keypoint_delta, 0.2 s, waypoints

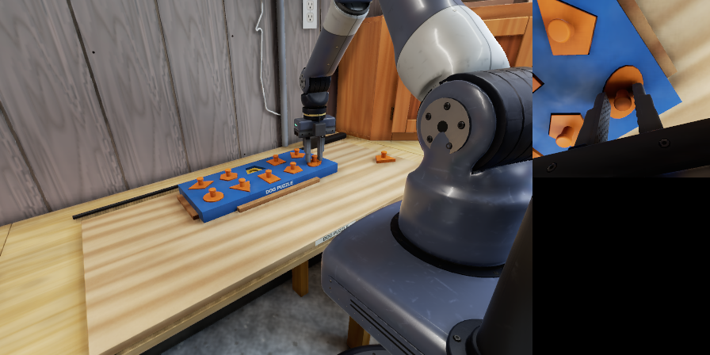R 127 306 782, 0 100 0, 97 0 24, 28. Base. Camera 372, -3 42 91, 100 6 0

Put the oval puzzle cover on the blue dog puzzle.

R511478502 B500500500
